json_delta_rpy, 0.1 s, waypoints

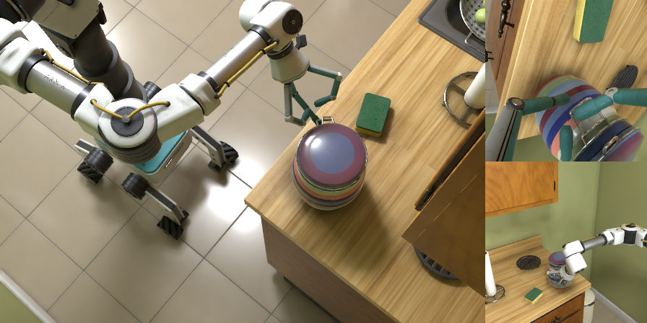R 627 114 112, 60 -15 -79, 77 -18 62, 8, tips 0 0 200, 13 8 146, -13 8 146. Camera 867 -386 1375, -25 24 -94, 82 57 -7

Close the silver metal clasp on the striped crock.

{"arm": {"position": {"x": 12.4, "y": -0.6, "z": 9.6}, "rotation": {"roll": 0.0, "pitch": -0.8, "yaw": -0.1}, "thumb": {"thumb_x": 0.0, "thumb_y": -0.1, "thumb_z": 0.0}, "index": {"index_x": 0.1, "index_y": 0.1, "index_z": -0.1}, "middle": {"middle_x": 0.3, "middle_y": -0.5, "middle_z": 0.9}}}
